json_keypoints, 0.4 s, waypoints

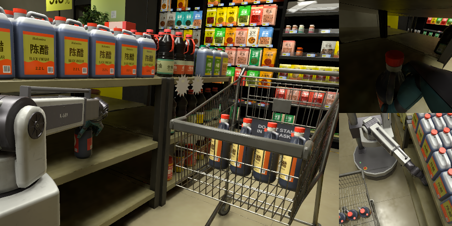R 627 455 590, -25 48 -84, 90 43 -2, 80, tips 16 1 123, 21 98 121, 5 93 123, -12 90 120, -28 91 104. Camera -180 -580 966, 82 54 -19, 56 -82 7
{"arm": {"points": [656.2, 397.7, 691.6, 581.5, 433.5, 591.4, 671.8, 476.0, 589.1], "thumb": [16.3, 0.5, 122.6], "index": [20.9, 98.3, 120.7], "middle": [4.9, 92.6, 123.4], "ring": [-12.4, 90.1, 119.7], "little": [-28.0, 90.5, 103.7]}}

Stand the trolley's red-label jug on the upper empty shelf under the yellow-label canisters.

{"arm": {"points": [655.9, 397.3, 691.8, 575.2, 430.3, 591.9, 677.5, 478.4, 589.1], "thumb": [14.9, -10.9, 121.5], "index": [20.6, 103.8, 118.9], "middle": [3.7, 105.4, 122.3], "ring": [-12.4, 105.6, 119.8], "little": [-28.0, 102.0, 98.4]}}
